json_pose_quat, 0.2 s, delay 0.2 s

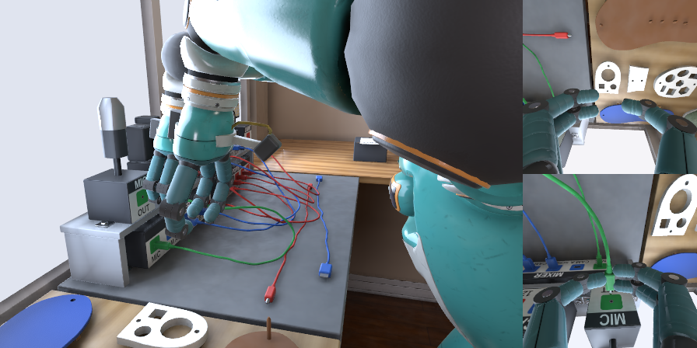R 536 142 132, 18 3 -98, -3 100 3, 7, tips 0 -13 129, 12 12 130, -12 11 131. L 418 297 165, 20 -1 -98, 0 100 -1, 28, tips 0 23 130, 12 -21 130, -12 -22 131. Base. Camera 223 677 346, 27 -92 -27, -96 -27 -1
{"right": {"position": [0.536, 0.142, 0.132], "rotation": [0.089, -0.013, 0.996, 0.014], "gripper": 0.007, "thumb": [0.000, -0.013, 0.129], "index": [0.012, 0.012, 0.130], "middle": [-0.012, 0.011, 0.131]}, "left": {"position": [0.418, 0.297, 0.165], "rotation": [0.099, 0.002, 0.995, -0.003], "gripper": 0.028, "thumb": [0.000, 0.023, 0.130], "index": [0.012, -0.021, 0.130], "middle": [-0.012, -0.022, 0.131]}, "base": [0.000, 0.000, 0.000]}

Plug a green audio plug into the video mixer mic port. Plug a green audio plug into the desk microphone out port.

{"right": {"position": [0.555, 0.143, 0.131], "rotation": [0.095, -0.011, 0.995, 0.013], "gripper": 0.000, "thumb": [0.000, 0.007, 0.115], "index": [0.012, -0.006, 0.117], "middle": [-0.012, -0.007, 0.120]}, "left": {"index": [0.012, -0.022, 0.130]}}
